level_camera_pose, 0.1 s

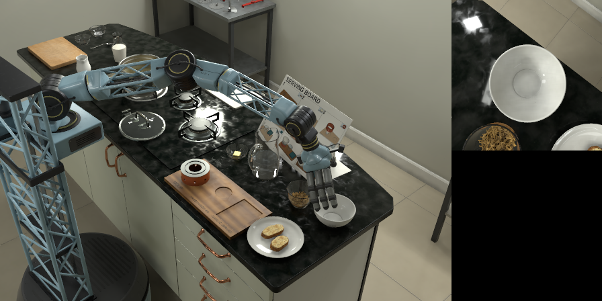R 366 1214 1422, 44 89 -12, -27 1 -96, 152, tips 0 -116 159, 30 114 162, 0 113 163, -30 114 162. Base. Camera 1367, 0 60 80, 100 0 0
R591803606544589488473501404152t500500500i500500500m500500500r500500500 B500500500

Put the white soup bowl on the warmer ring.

R592806605t500512510i500489508m500489508r500489508
